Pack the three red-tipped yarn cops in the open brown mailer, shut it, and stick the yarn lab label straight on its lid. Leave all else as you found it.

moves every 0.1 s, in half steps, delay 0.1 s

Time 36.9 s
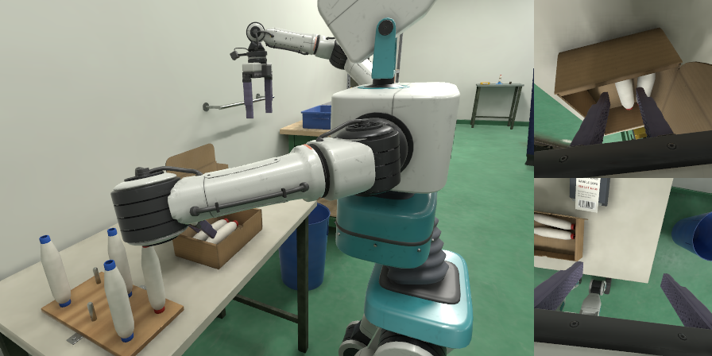C519 R493538533500600500548500588128e566489527 L451608452524577560414488549044e461539343

L500450441458512534500
L496462439456512535500
L491470435455512536500
L490476429455512536500
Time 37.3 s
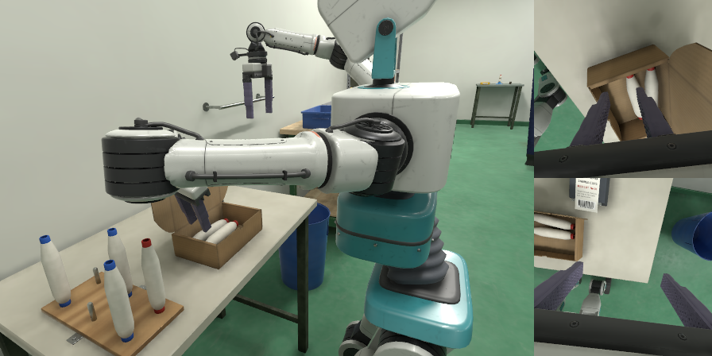C519 R493538533500600500548500588128e566489528 L451596439507594534421484560044e461523343

L488478428456512538500e507440524
L487478426456512538500
L486478427455512536500
L486478427456512535500
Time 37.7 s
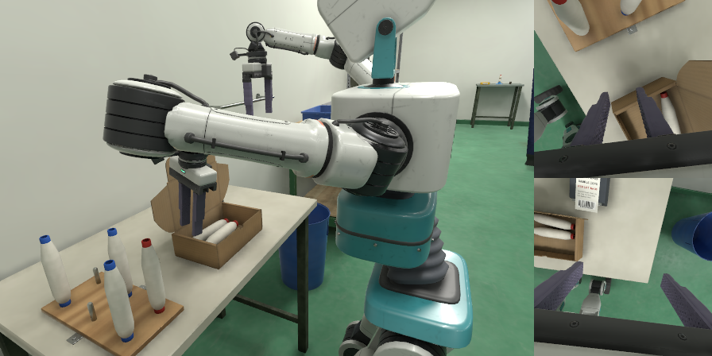C519 R493538533500600500548500588128e566489527 L448591423481598503432484571044e462510348

L486478427456514535500
L486478427456514535500
L479486424458512537500
L472496425461510535500
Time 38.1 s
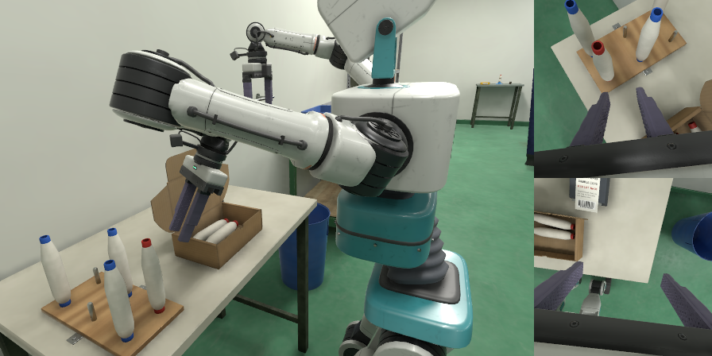C519 R493538533500600500548500588128e566489528 L445586407454586476443493582044e464504354

L463518440473506521500e498504514
L459538458487502509500
L459544470
L465540478
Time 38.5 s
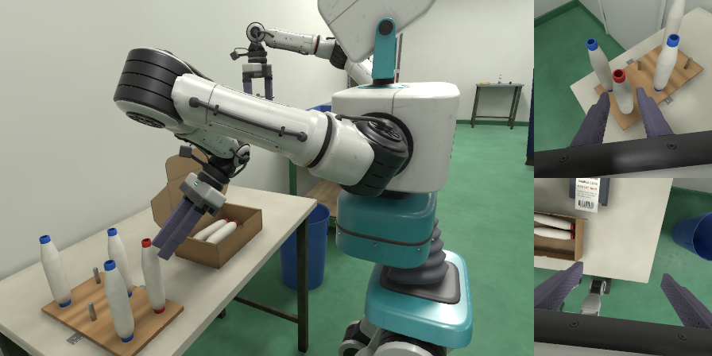C519 R493538533500600500548500588128e566489528 L437589394439570463448500585044e463504356

L480522489
L495508496
L500500500500502500500
hold
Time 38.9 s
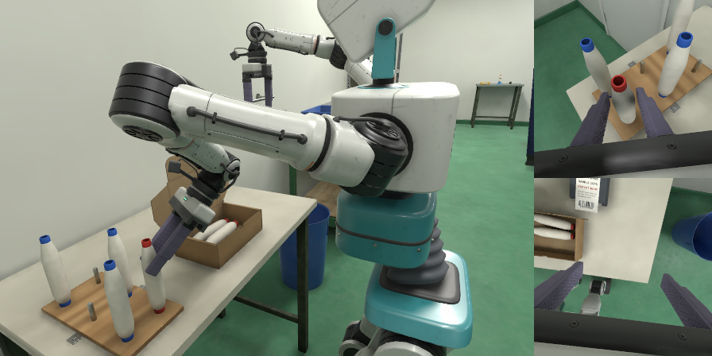C519 R493538533500600500548500588128e566489528 L433595391439570462448500585044e462507354

L500500500500500500486
hold
hold
hold
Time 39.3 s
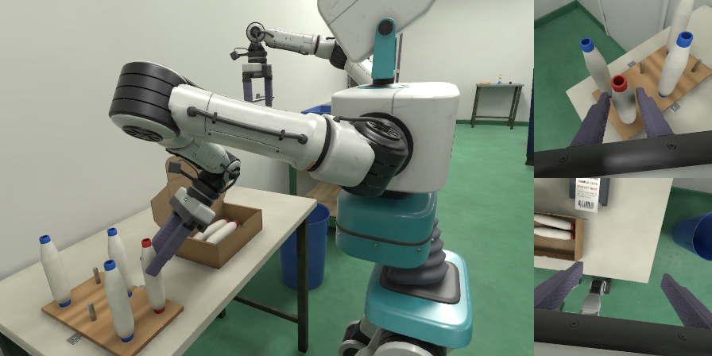C519 R493538533500600500548500588128e566489528 L433595391439570462448500585044e462507354

hold
hold
L501496502
L501474502
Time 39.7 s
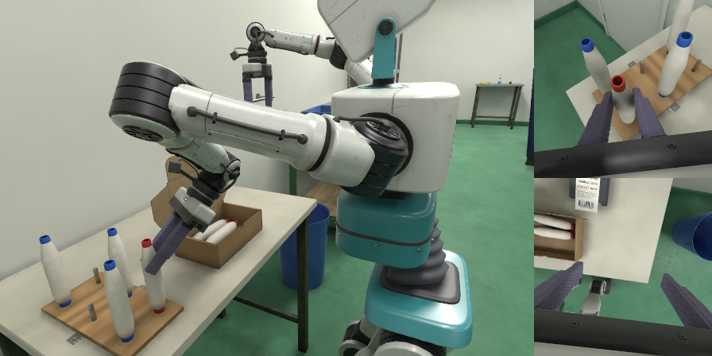C519 R493538533500600500548500588128e566489528 L433595391439570462448500585032e462507354

L500452500
L500442500
L501440502502500499500
L506432513507498495500
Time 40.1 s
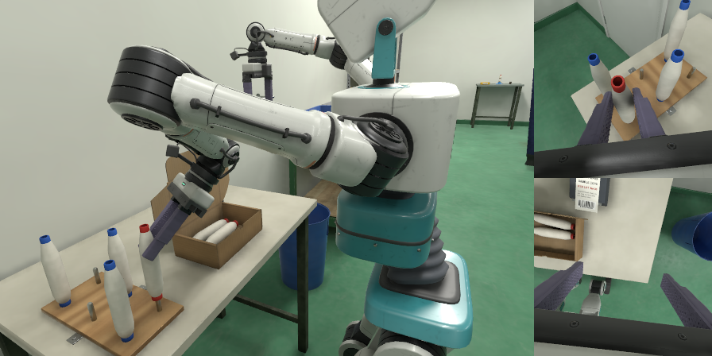C519 R493538533500600500548500588128e566489528 L433585391439570463448500586032e464503351

L514430527514494488500
L525452551524490476500
L535478571535486466500e505492497
L539496580538484464500e498502501
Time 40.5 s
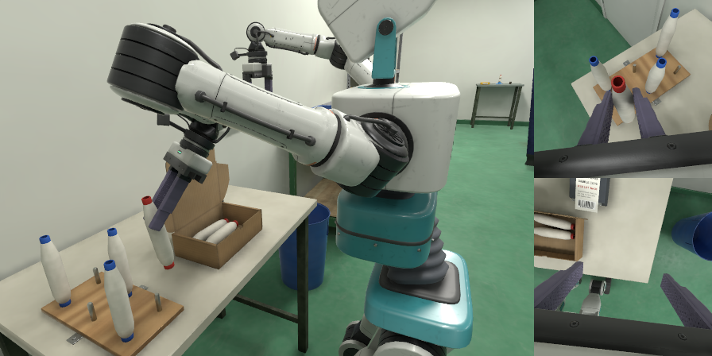C519 R493538533500600500548500588128e566489528 L437573399451582471443495582032e467498347

L538504583540486463500e494512502
L541512583540486463500
L541518583540484463500
L540526582540484463500
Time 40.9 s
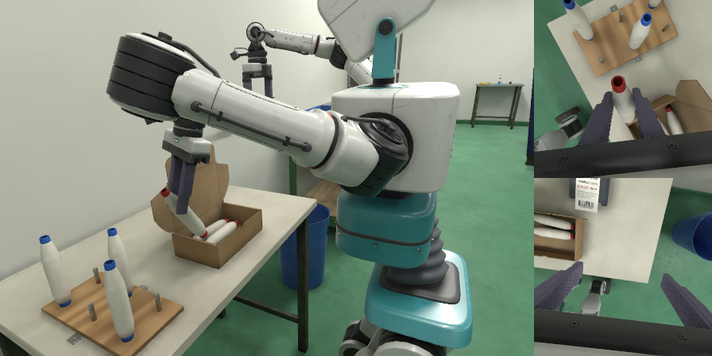C519 R493538533500600500548500588128e566489528 L446574417479598494432490573032e466500347

L538532583541486461500
L540540585541486461500
L541548583540484463500e485554493
L538556583540484463500e487560495
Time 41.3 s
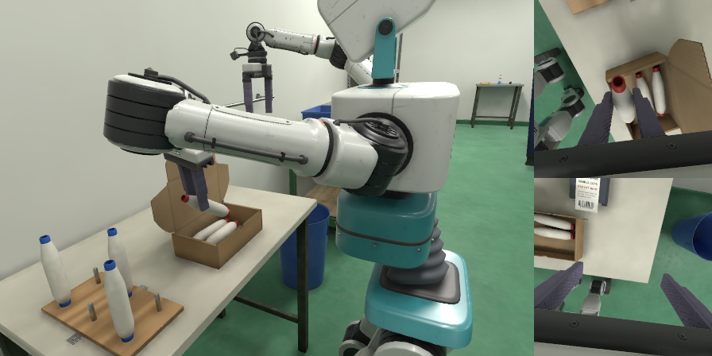C519 R493538533500600500548500588128e566489528 L455581436507597523422491561032e463510347

L538560583541486461500
L538562583541486461500
L534558576539486465500
L520538547524490478500
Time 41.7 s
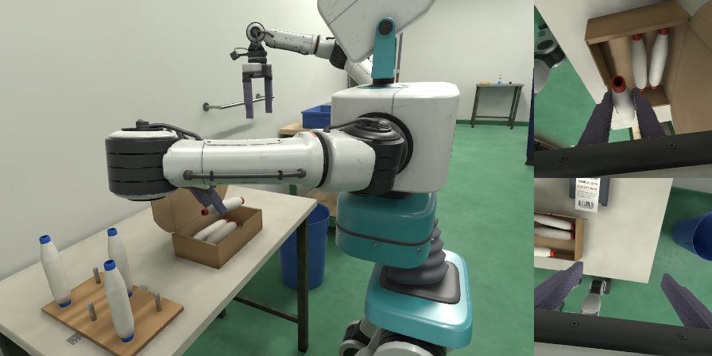C519 R493538533500600500548500588128e566489528 L463594454529581552414498550032e460525347

L508514514
L504502502
hold
L502510499
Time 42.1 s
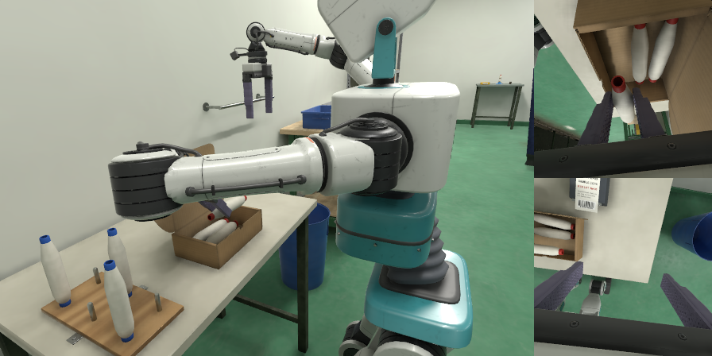C519 R493538533500600500548500588128e566489528 L464597458532575558412500548032e459533347

L502544499
L502580499
L502598499
L500594500e502540513
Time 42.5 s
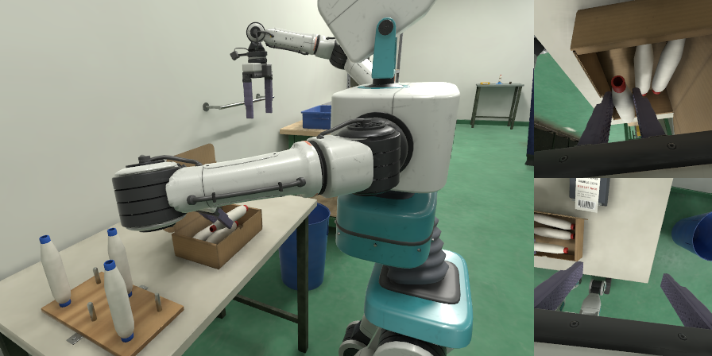C519 R493538533500600500548500588128e566489528 L465609458532575558412501548032e459537348

L502574499
L505548497
L503524498
hold
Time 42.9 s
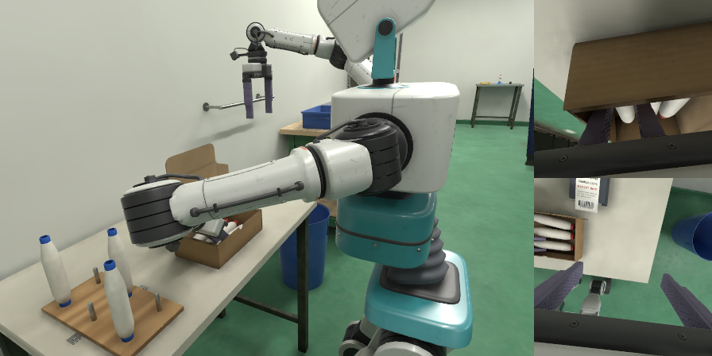C519 R493538533500600500548500588128e566489528 L465623458532575558412500548032e460545351

hold
hold
R488508494503516500460 L500500500500500500507
R478516486503530500460 L498494497
R473520482503536500460 L487468478
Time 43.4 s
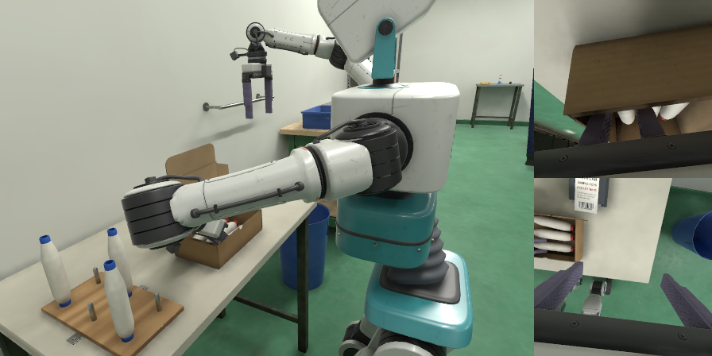C519 R493539533500600501552500586128e565489527 L465623458532575558412500548032e460545351

R471518483504536502500 L476436458
R473518482504536502500 L471420452498500501500
R473518482504536502460 L468418454495500503500
R474518484504536502460 L459414465487500506500
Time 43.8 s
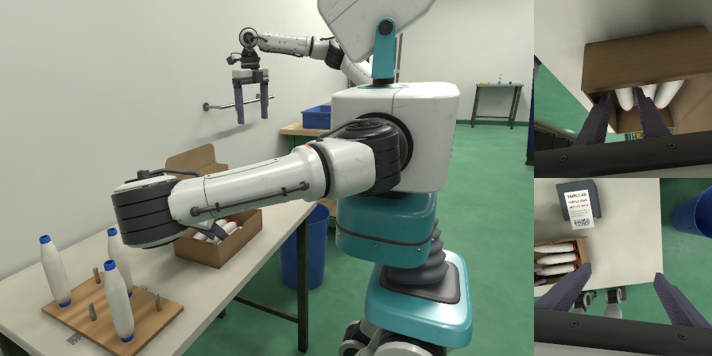C519 R487543529500600504573498568092e561489525 L461612450531575558412500548039e461539343

R473518482504534502460 L451412476480500509500
R474518484506534501460e472494478 L447412483475500513500e495428531
R472518485506536501460e471494476 L446412489471500518500
R471518483504536502467e472500478 L446410486467500518500
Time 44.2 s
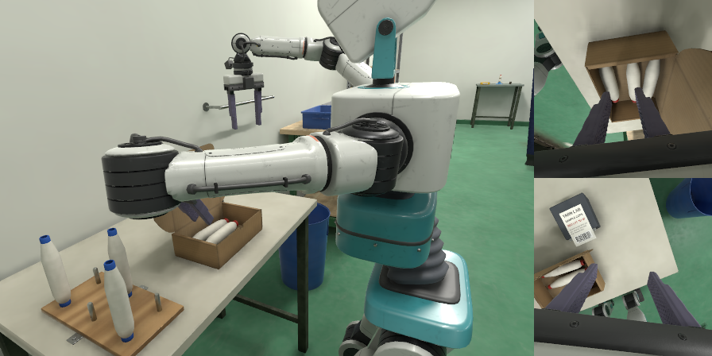C519 R481547525500600507589496546072e555489521 L451593444525584548412500547039e461527343

R473520482504536502500e472504481 L446412486465500520500
R473518482504536502500e471504479 L442416490462500522500
R473516482504536502500e471504476 L435420494456500524500
R474518484504536502500 L434436507449500525500
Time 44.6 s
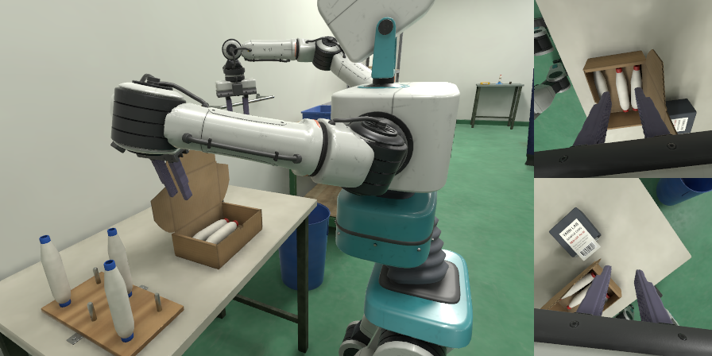C519 R475551521502599510598496520039e549489516 L439573441512596524412499547039e461510357

R474520484504534502500 L436460520451500527500
R473520482504534502500 L450512515462502522500
R473518479504536502500 L465556505476502514500
R471518476506536501500 L479550498487500506500
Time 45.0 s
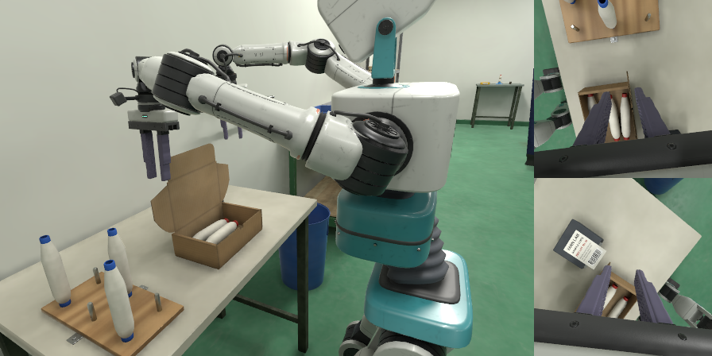C519 R469555518503599513600497493039e542491510 L426565444495599490412500548039e467504385

R471518479506536501500 L493520500495500503500
R473524479504534502500
R476532483504534502500
R482556491503528500500
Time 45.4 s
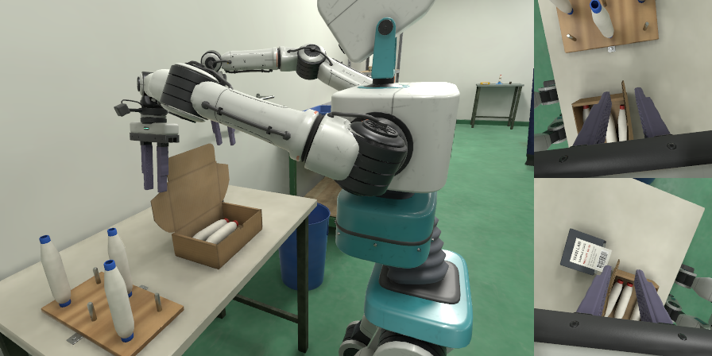C519 R463559513506599515594499466039e534496503 L423571443492598484412500548039e467507389

R489574498503518500500
R497552502501508502500
hold
R500498500
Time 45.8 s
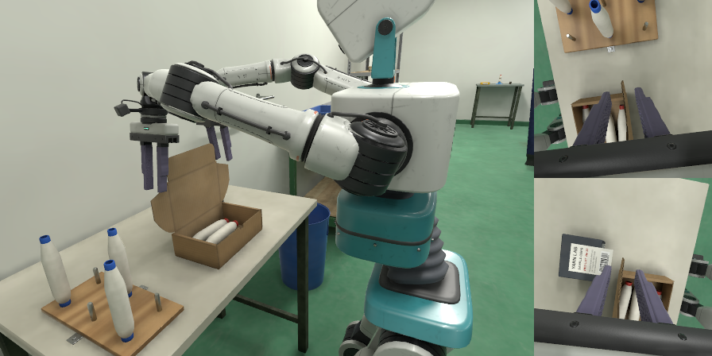C519 R460572512509598515588500452039e530502502 L423572444492598484412500548039e467507389

R500500500500500500500
hold
R500500500 L504498499502500499461
L539482490506500498500
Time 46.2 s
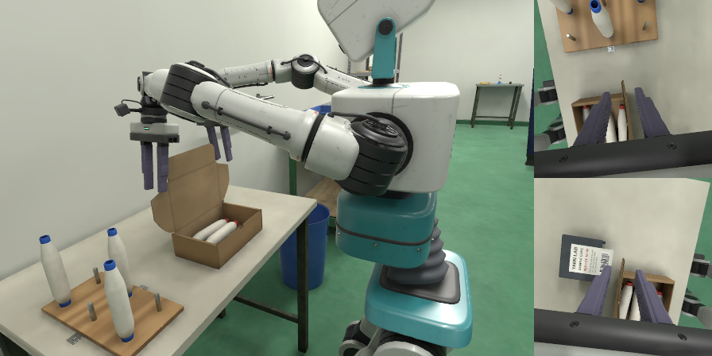C519 R460572512508598515588500452039e530502502 L423572444492598484412500548039e467507389

L573472483510500498500
L591496495511500495500
L592534516508500494500
L585558531505500494500
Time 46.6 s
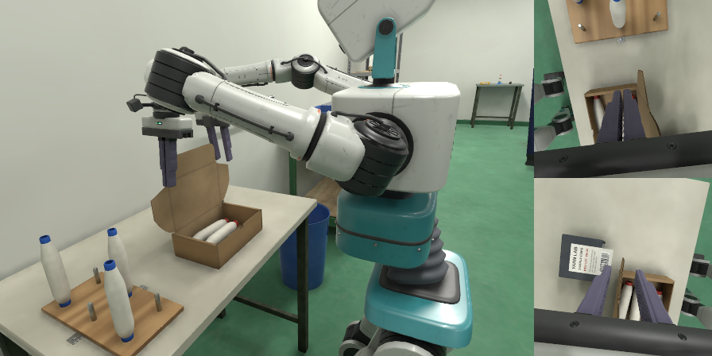C519 R461571511508598515588500452039e530502502 L437569442493599491412498548000e465502377

L578566538505500494500
L575570541508500494500e497518519
L572572540508500494500
L571572538507500495500
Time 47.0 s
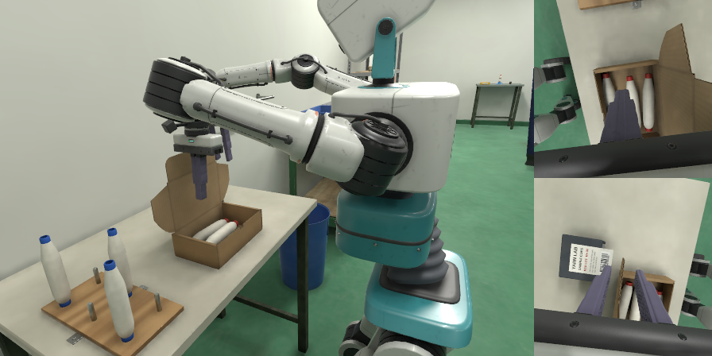C519 R460571512508598515588500452039e530502502 L454583450497600495412499548000e464506379

L566576539505500497500
L552584532505500497500
L537592521
L517586510
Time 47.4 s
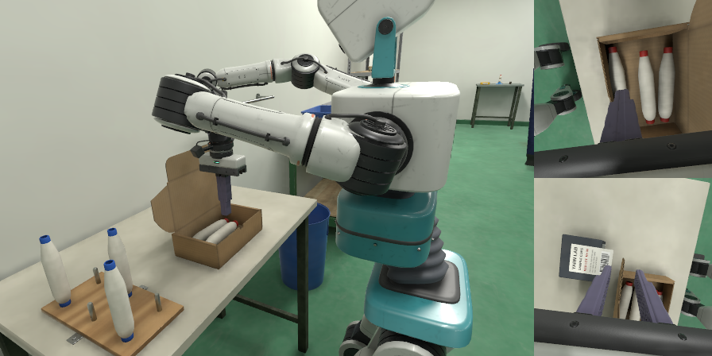C519 R460571512508598515588500452039e530502502 L468600458499600499412500548000e464513386

L505572504502500499500
L500542500
hold
hold
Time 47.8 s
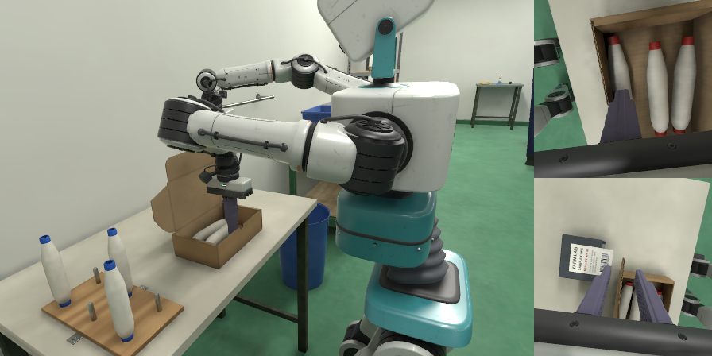C519 R460571512508598515588500452039e530502502 L470615459500600500412500548000e463521389

hold
L505508497
L511518495
L508520494
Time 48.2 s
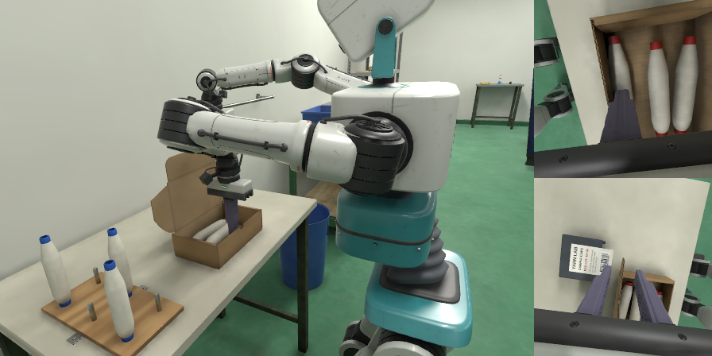C519 R460571512508598515588500452039e530502502 L471616458500600500412500548000e463521389

L500516500
L486512508
L471504515
L465482520
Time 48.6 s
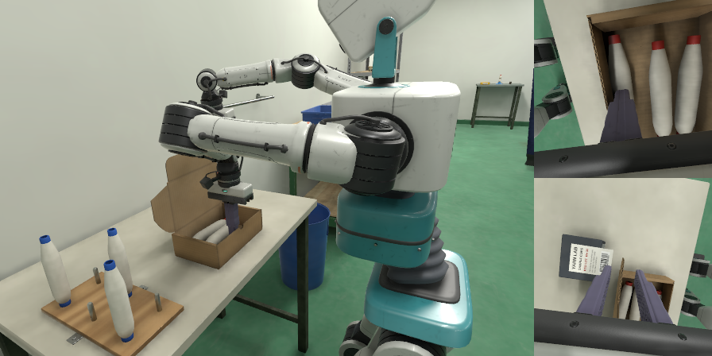C519 R461571512508598515588500452039e530502502 L470618459500600500412500548000e463523390

L468462517
L481466511
L492486503
L498498501
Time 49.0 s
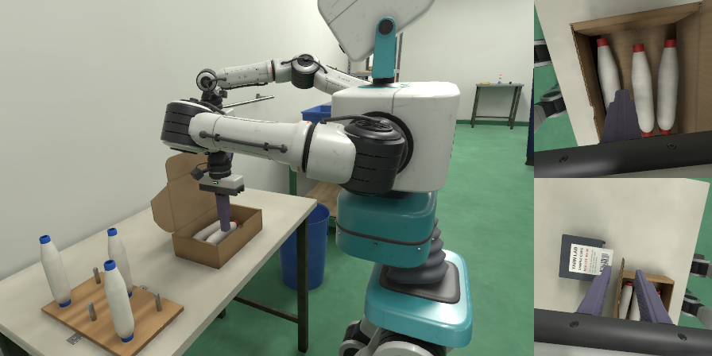C519 R460571512508598515588500452039e530502502 L464613462500600500412500548000e464522391

hold
L504502499e502492499
L525510487
L542520476
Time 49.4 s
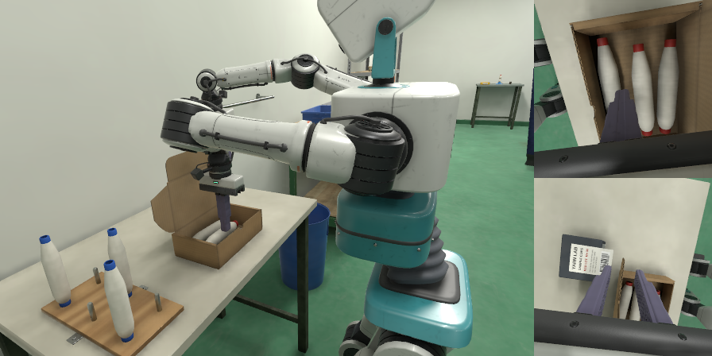C519 R460572512508598515588500452039e530502502 L465613462500600500412500548000e464521391

L535526480
L518526490
L505520497
L500512500
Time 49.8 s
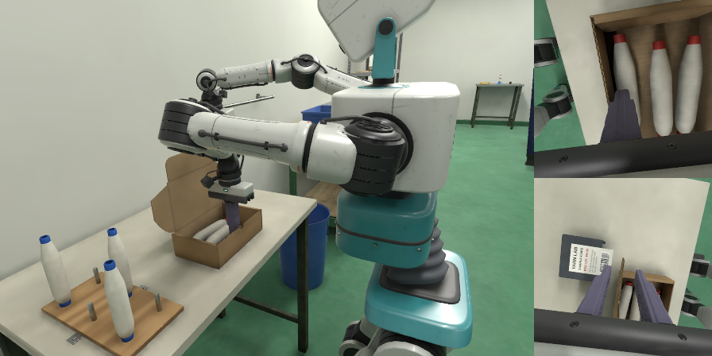C519 R460571512508598515588500452039e530502502 L471618458500600500412500548000e463522389

L487508506
L476506512
L471508515
L471504515
